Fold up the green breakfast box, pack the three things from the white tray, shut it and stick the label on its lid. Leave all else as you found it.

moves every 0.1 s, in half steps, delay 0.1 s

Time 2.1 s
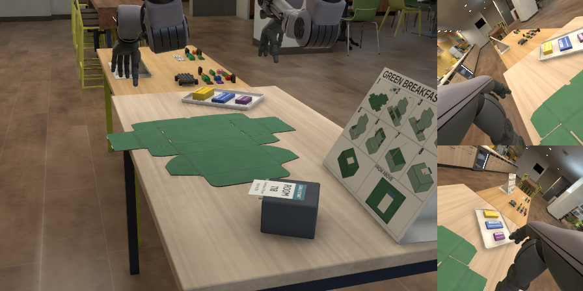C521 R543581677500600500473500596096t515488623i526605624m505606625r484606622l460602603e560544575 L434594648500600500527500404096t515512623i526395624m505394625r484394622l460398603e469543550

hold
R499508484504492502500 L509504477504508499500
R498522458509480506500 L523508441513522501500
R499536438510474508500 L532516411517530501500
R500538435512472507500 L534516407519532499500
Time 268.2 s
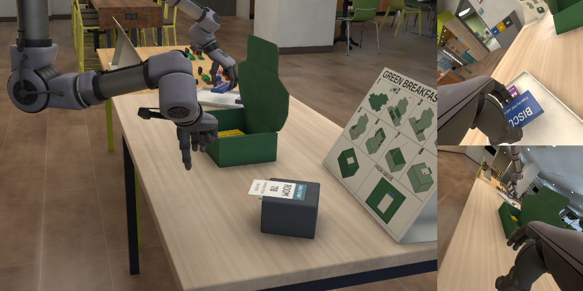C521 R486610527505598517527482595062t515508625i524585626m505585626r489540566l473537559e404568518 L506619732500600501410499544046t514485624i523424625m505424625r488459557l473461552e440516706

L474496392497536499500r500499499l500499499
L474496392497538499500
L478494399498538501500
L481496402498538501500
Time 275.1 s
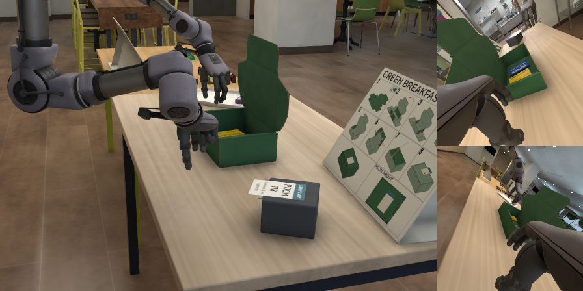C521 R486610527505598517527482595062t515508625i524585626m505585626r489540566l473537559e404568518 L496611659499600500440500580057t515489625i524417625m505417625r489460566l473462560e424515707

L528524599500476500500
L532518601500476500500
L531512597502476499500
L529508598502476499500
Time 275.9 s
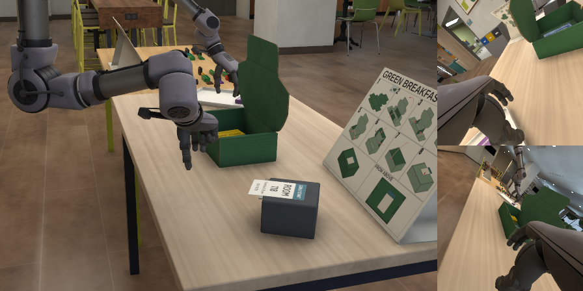C521 R486610526505598517527482595062t515508625i524585626m505585626r489540566l473537559e404568518 L510617703500600500416500554057t515489625i524417625m505417625r489460566l473462560e437509709

L549486588500482500500
L563486580502486499500
L563490562502490499500
L537494530501494502500
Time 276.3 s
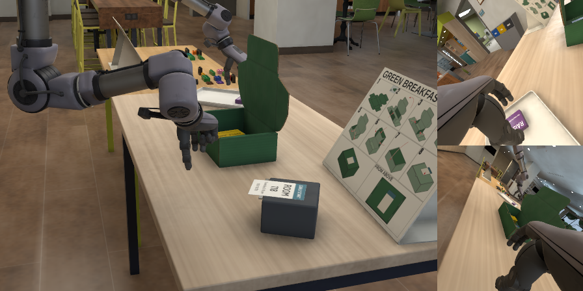C521 R486610527505598517527482595062t515508625i524585626m505585626r489540566l473537559e404568518 L521614722500600500409500542057t515489625i524417625m505417625r489460566l473462560e442518705

hold
R498500501 L498502501
L500502500502500499500
hold
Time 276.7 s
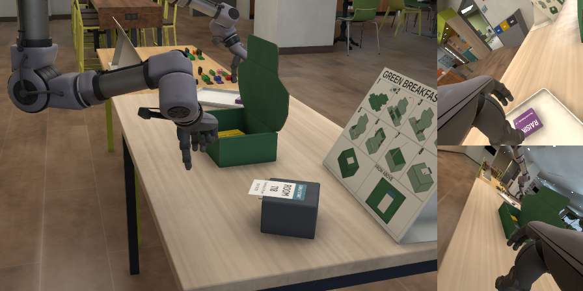C521 R486610527505598517527482595062t515508625i524585626m505585626r489540566l473537559e404568518 L526614726499600500408499540057t515489625i524417625m505417625r489460566l473462560e446523703

L498512501
L493550504
L493576500
L496566493
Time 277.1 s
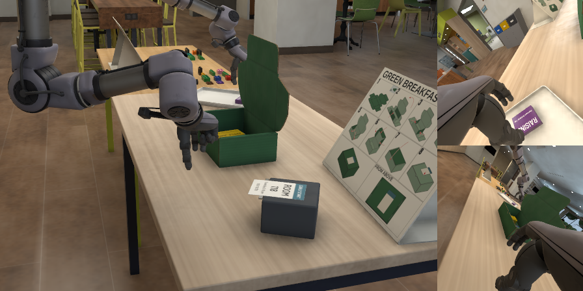C521 R486609527505598517527482595062t515508625i524585626m505585626r489540566l473537559e404568518 L525618727500600500408500540057t515489625i524417625m505417625r489460566l473462560e448527700

L499540498
L501530504
L500524500
L501514497
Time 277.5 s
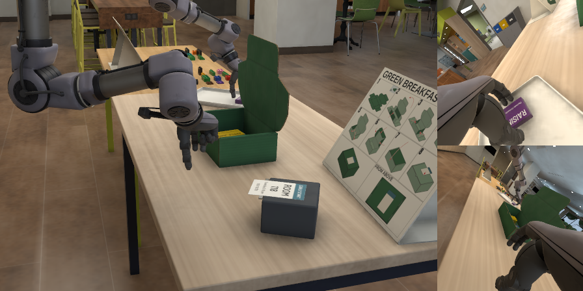C521 R486609527505598517527482595062t515508625i524585626m505585626r489540566l473537559e404568518 L525629727500600500408500540057t515489625i524417625m505417625r489460566l473462560e457535692

hold
hold
hold
Lt500498500i500503500m500502500
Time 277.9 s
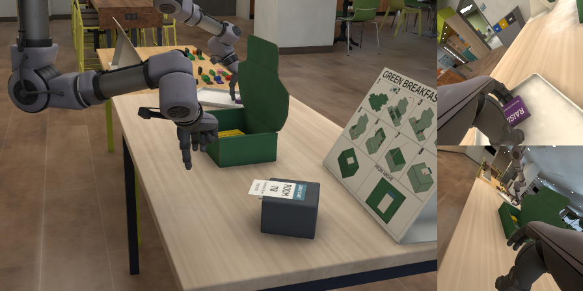C521 R486609527505598517527482595062t515508625i524585626m505585626r489540566l473537559e404568518 L525631726500600500408500540057t515489625i524417625m505418625r489460566l473462560e459536690

Lt500495500i499505500m500505500
Li500505500
Lt500496500i500505500m500505500
Lt500496500i500505500m500505500
Lt500496500i500505500m500505500
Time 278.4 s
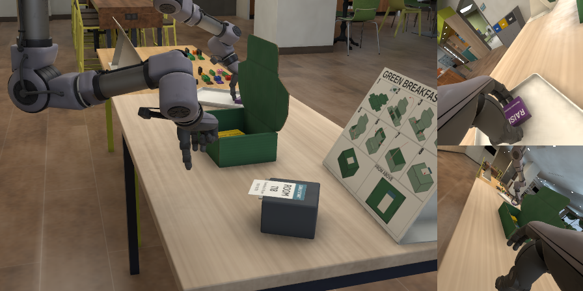C521 R486609527505598517527482595062t515508625i524585626m505585626r489540566l473537559e404568518 L525631726500600500408500540047t515485625i523423625m505423625r489460566l473462560e459536690

Lt500496500i500505500m500505500
Lt500498500i500501500m500501500
Lt500492499i500502500m500502499r500500498l500500498
Lt501487498i500504499m500504498r500500497
Lt501486497i500505499m500505498r500500497l500500497
Lt501486498i499508499m500508499r500500497
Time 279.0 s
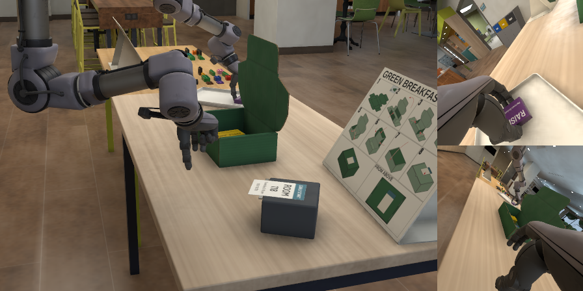C521 R486609527505598517527482595062t515508625i524585626m505585626r489540566l473537559e404568518 L525631726500600500408500540041t515482625i523426625m505426625r489460565l473462558e459536690

Lr500500497l500500498
Lm500508498r500500497l500500498
Lr500500497l500500498
L498496501
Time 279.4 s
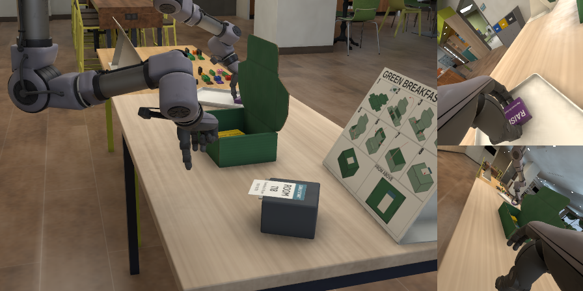C521 R486609527505598517527482595062t515508625i524585626m505585626r489540566l473537559e404568518 L525631726500600500408500540040t515482625i523427626m505427626r489460561l473462556e459536690

L499480503m500506498r500499497l500499498
L500458500
L499434491
L494426473r500499499l500499498
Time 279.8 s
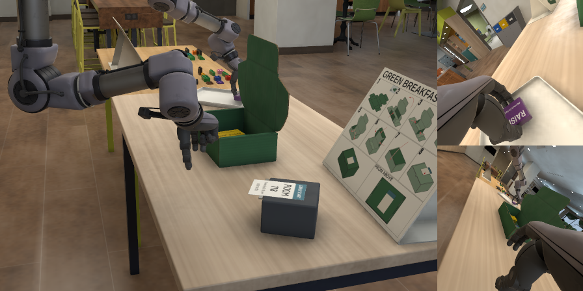C521 R486609526505598517527482595062t515508625i524585626m505585626r489540566l473537559e404568518 L525626726500600501408499540040t515482625i523427626m505427625r488459557l473462553e453533694

L484448436499502498500
L472476403499506498500
L458494391497516499500
L454500396498524501500
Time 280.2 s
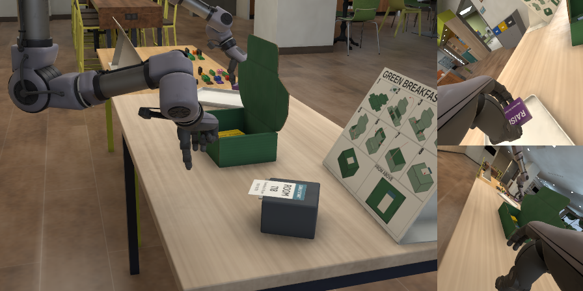C521 R486609527505598517527482595062t515508625i524585626m505585626r489540566l473537559e404568518 L521615714500600501409500542040t515482625i523427626m505427625r488458556l472461552e439517707

L452500400498528501500
L448500400497530499500
L448500400498528501500
L452498402500526500500
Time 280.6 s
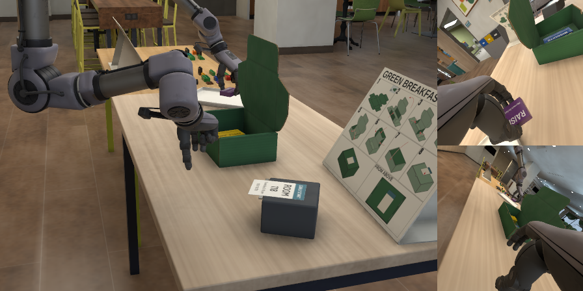C521 R486609527505598517527482595062t515508625i524585626m505585626r489540566l473537559e404568518 L510615691500600500419500559040t515482625i523427626m505427625r488458556l472461552e436507710

L453494401500524500500r500499499l500499499
L455490400498522501500
L458484401498518501500
L464478399499514498500
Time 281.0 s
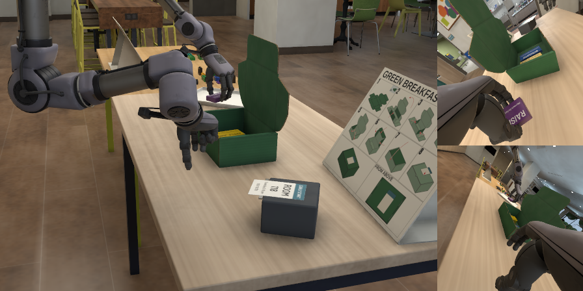C521 R486609527505598517527482595062t515508625i524585626m505585626r489540566l473537559e404568518 L499614670500600501432499573040t515482625i523427626m505427625r488457556l472460551e427511709

L473472398
L484468397
L499464397500496500500
L513462397500494500500
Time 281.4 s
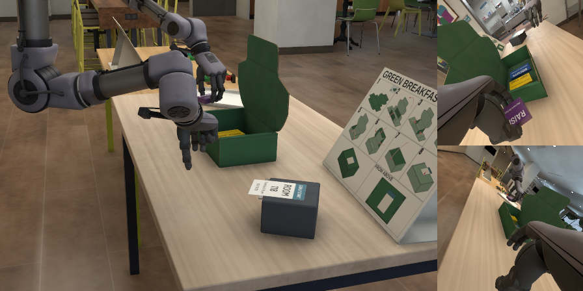C521 R486609527505598517527482595062t515508625i524585626m505585626r489540566l473537559e404568518 L493608647500600500436500577040t515482625i523427626m505427625r488457555l472460551e413525700

L528468397498496501500
L539478400
L545490402500508500500
L548502403501518502500
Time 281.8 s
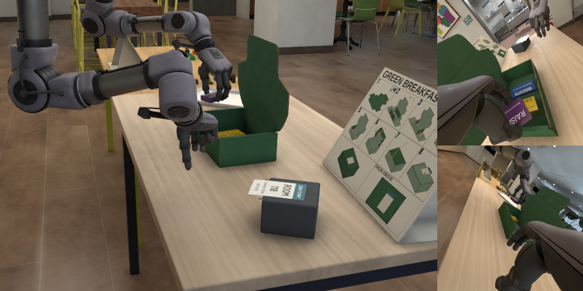C521 R486609527505598517527483595062t515508625i524585626m505585626r489540566l473537559e404569518 L498601625500600500434500575040t515482625i523427626m505427625r488457555l472460551e406555666

L548514403499526503500
L548524406498532501500
L542538419500532500500
L530554441500524500500
